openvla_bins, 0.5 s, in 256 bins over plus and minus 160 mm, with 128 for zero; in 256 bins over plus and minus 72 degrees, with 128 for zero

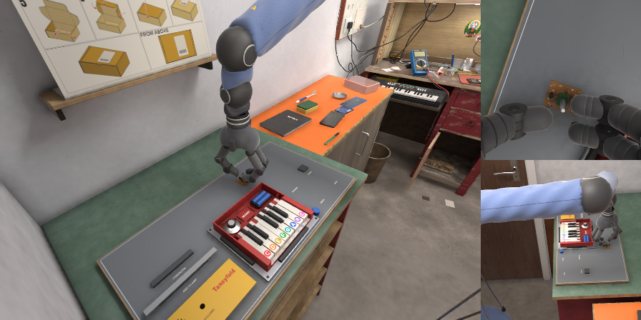R 4 47 730, 5 80 60, 92 19 -34, 16, tips 0 -20 159, 15 18 160, -15 19 160. Camera 524, -4 -80 -60

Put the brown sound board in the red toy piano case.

128 132 131 128 128 128 27 128 128 128 128 128 128 128 128 128
